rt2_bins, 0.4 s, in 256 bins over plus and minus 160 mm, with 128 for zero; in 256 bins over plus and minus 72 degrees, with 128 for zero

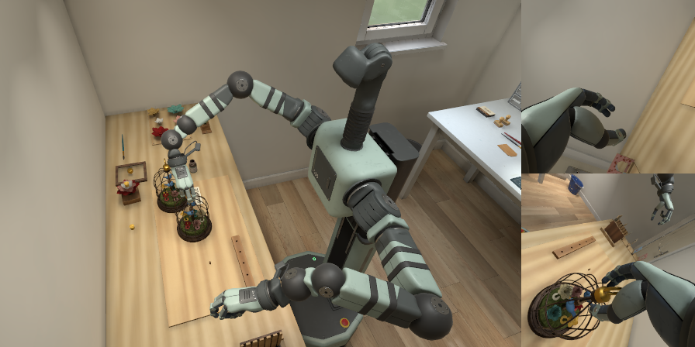R 551 -153 208, 0 0 -100, -10 100 0, 38, tips 12 14 104, 20 65 105, 5 65 105, -9 34 54. L 531 329 303, 42 2 -91, -88 27 -40, 32, tips 12 -17 104, 20 -62 105, 6 -62 105, -8 -33 55. Base. Camera 579 656 1113, -24 -66 -71, -95 30 4

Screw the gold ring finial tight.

0 128 129 129 128 128 128 151 128 129 128 128 126 128 128 126 128 128 128 128 128 128 128 128 128 128 153 128 128 128 128 128 128 128 128 128 128 128 128 128 128 128
